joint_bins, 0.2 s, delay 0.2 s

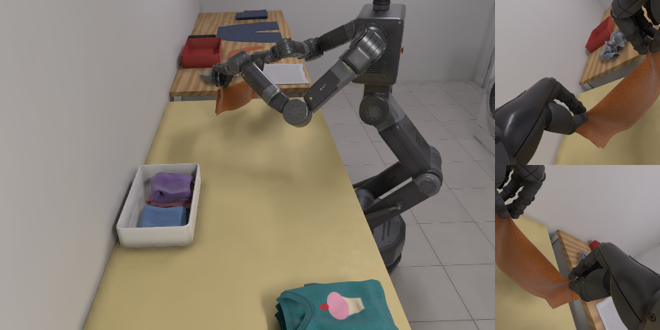R joints 61 6 -71 100 -1 -109 74, 522 3 183, 33 -18 -93, 91 -21 37, 0, tips 15 35 124, 22 49 125, 3 48 126, -13 47 121, -28 49 109. L joints 42 25 -20 92 53 -64 -21, 604 155 183, 33 -18 -93, -67 64 -37, 0, tips 19 -37 125, 22 -52 126, 8 -50 126, -13 -47 122, -28 -49 109. Torso joints 304. Base. Camera -77 1695 823, 30 -79 -53, -94 -34 -3

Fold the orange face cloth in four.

128 128 128 128 128 128 128 0 128 128 128 128 128 128 128 128 128 128 128 128 128 128 128 128 128 128 128 128 128 128 0 128 128 128 128 128 128 128 128 128 128 128 128 128 128 128 128 128 128 128
